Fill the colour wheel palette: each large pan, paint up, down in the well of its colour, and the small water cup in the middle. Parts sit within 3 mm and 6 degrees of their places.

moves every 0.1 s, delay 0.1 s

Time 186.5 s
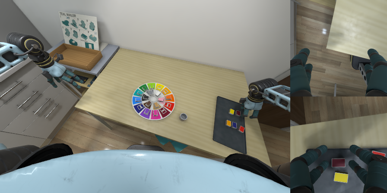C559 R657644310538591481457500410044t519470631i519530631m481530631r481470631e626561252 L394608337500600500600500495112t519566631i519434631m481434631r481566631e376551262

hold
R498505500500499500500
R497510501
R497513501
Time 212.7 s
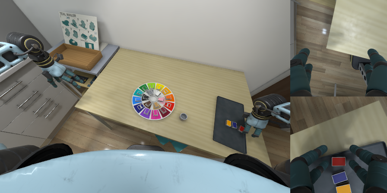C559 R648645285533591473436500423043t519470631i519530631m481530631r481470631e628555234 L394608337500600500600500495112t519566631i519434631m481434631r481566631e376551263

R499511499
R499508499
R500504499
hold
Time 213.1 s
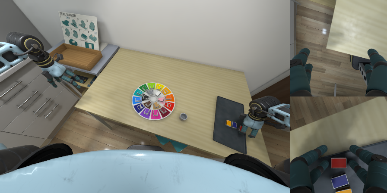C559 R647649285533591473436500423043t519470631i519530631m481530631r481470631e628556236 L394608337500600500600500495112t519566631i519434631m481434631r481566631e376551263

hold
hold
Rt500505500i500495500m500495500r500505500
hold
R500500499t500505500i500495500m500495500r500505500
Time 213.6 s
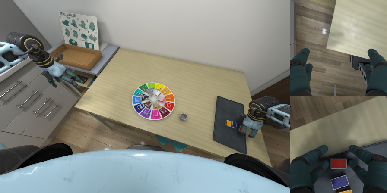C559 R648650284533591473436500423039t519473631i519528631m481528631r481472631e628556236 L394608337500600500600500495112t519566631i519434631m481434631r481566631e376551263

Rt500504499i500495499m500494499r500505499
Rt500510497i500485496m500484495r500515496
Rt500515495i500477492m500476491r500523492
Rt500498501i500503501m500499500r500501500
